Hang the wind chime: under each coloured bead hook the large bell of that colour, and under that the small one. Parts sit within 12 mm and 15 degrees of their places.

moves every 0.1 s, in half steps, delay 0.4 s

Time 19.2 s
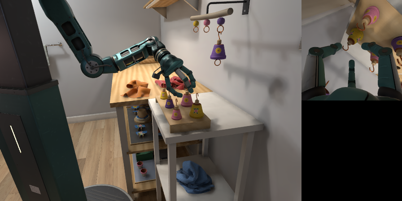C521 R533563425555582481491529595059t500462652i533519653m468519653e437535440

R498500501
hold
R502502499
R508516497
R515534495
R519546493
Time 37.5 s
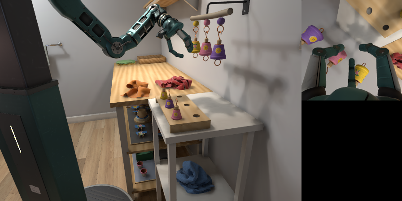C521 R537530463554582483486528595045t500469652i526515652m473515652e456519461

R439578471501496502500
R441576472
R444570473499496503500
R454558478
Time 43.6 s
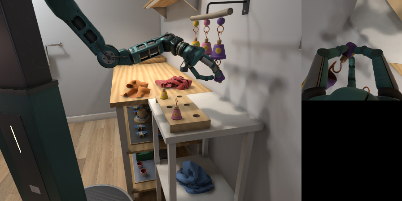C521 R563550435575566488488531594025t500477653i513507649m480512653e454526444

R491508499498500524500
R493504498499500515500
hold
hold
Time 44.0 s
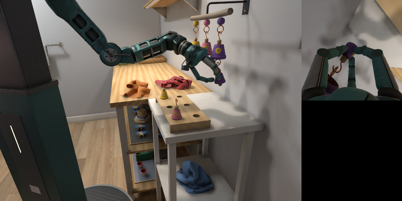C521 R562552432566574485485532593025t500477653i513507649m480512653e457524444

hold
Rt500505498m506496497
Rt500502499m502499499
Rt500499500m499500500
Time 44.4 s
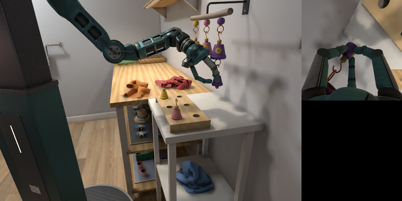C521 R560553432557581484481531593025t500477653i513507649m479512653e460522444

Rt500499500i501501500
Rt500498500i502501500m499501500
Rt500498500i503502500m498501500
Rt500494500i507504501m495503500
Ri510506503
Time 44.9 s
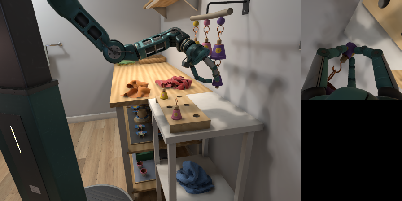C521 R560553432557581484481531593026t500476653i513507649m478512653e460522444

Ri509505503
Ri507504502
hold
hold
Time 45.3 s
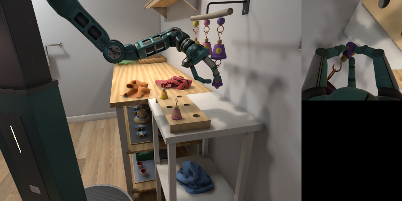C521 R560553432557581484481531593033t500473653i516509649m476514653e460522444

hold
R485500505
R467500510i501501501
R453500512
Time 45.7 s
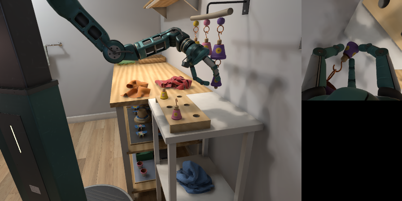C521 R560553432557581484481531593045t500469653i526515652m473516653e460522444

R443500514i501500500
R427504505
R416508490501500502500
R408514475503500503500
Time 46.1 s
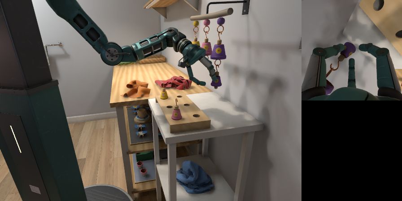C521 R556553433557581484481531593046t500469653i527515653m473516653e457524444

R405518466
R404518462501500504500
R403520460501500504500
R409524460501500504500
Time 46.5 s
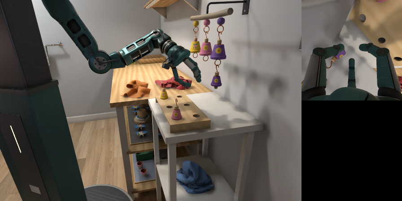C521 R542554434557581485481531593046t500469653i527516652m473516653e444531443

R421530464501500504500
R455538476
R489544487501502502500
R504532494
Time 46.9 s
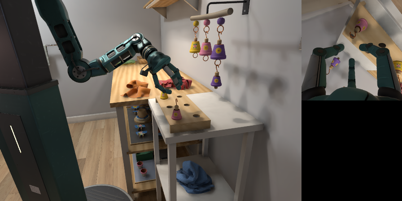C521 R518559425555582486480529594046t500469653i527516652m473516653e425538437

R506516498
hold
hold
hold
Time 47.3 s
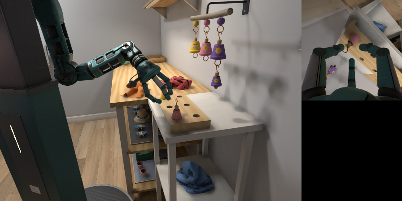C521 R510567420554583487480527594046t500469653i527516652m473516653e412539434

hold
R510516499500498500500
R520536497500496500500
R526548495
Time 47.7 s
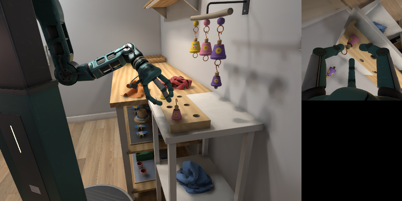C521 R510568420554583487480528594046t500469653i527516652m473516653e413539434

R525550493t500502499i498499500m502499499
R520544495t500504499i496498499m505497498
R514536497t500502500i499499500m502499500
R508520499t500502499i498499499m503498499
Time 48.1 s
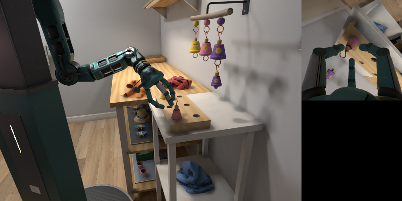C521 R513573419554583488479528594046t500469653i527516652m473516653e413539434

Rt500500501i500500501m499501501
hold
Rt500501501i499499501m501499501
Rt500507500i494496500m507496500
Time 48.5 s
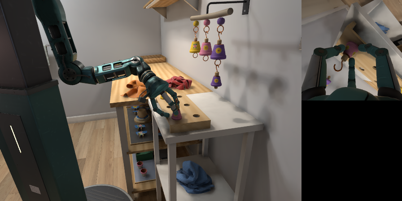C521 R517582418554583488479528594040t500472652i525514652m476514652e417539434

Rt500512500i489494500m511494500
Rt500513500i489494500m511494500
Rt500502499i499499499m503498498
Rt500505496i496498496m508495494
Rt500506495i495497495m511494493
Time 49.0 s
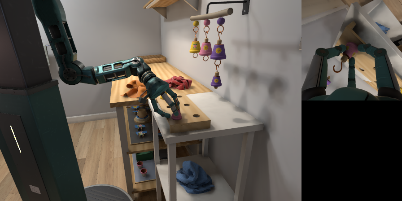C521 R517582418554583488479528594033t500475653i522513653m479512653e417539434

Rt500506497i497498498m509495496
Rt500505498i498499499m506496497
hold
Rm507496497
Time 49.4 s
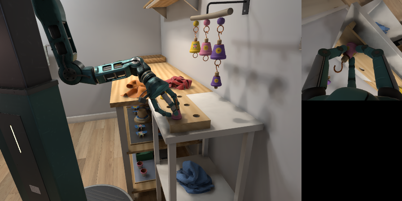C521 R517582418554583488479528594029t500477653i518510652m479512653e417539434

hold
R500492500
R500482500
R502468499
R501458502i498499499
R505446513
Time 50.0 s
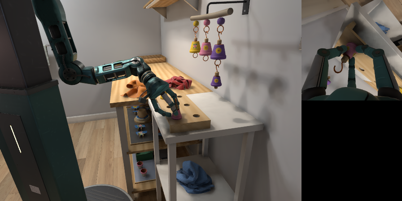C521 R517582418554583488479528594029t500477653i518510652m479512653e417539434

R512440528501498497500
R531452551502498493500m507495497
R547470572502500489500
R553478583502500487500m508495497
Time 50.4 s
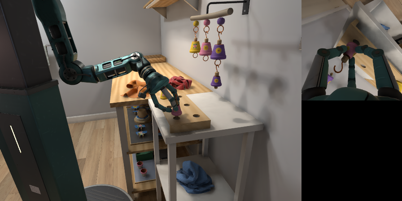C521 R517576419554583488479528594028t500477653i516509651m479512653e417539434

R553478583502498487500
R553478583504498488500t500506498i499499500
R552476581504500488500
R552476581502498489500
